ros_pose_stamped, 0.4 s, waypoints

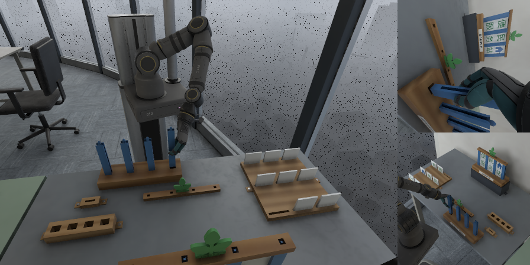R 414 -27 120, -17 -55 -82, 96 -29 0, 13, tips 12 26 104, 17 51 105, 3 52 105. Base. Camera 999 -217 625, -73 38 -57, 45 90 2
pose: {position: {x: 0.4140, y: -0.0267, z: 0.1198}, orientation: {x: 0.767, y: 0.566, z: -0.243, w: 0.182}}
gripper: {position: 0.0132}
thumb: {thumb_x: 0.0124, thumb_y: 0.0260, thumb_z: 0.1045}
index: {index_x: 0.0175, index_y: 0.0512, index_z: 0.1055}
middle: {middle_x: 0.0031, middle_y: 0.0524, middle_z: 0.1046}
base: {forward: 0.0000, left: 0.0000, turn_left: 0.000}

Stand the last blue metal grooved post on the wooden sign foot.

pose: {position: {x: 0.4141, y: -0.0281, z: 0.1090}, orientation: {x: 0.777, y: 0.560, z: -0.230, w: 0.174}}
gripper: {position: 0.0000}
thumb: {thumb_x: 0.0138, thumb_y: 0.0406, thumb_z: 0.0997}
index: {index_x: 0.0170, index_y: 0.0405, index_z: 0.1016}
middle: {middle_x: 0.0033, middle_y: 0.0487, middle_z: 0.1030}
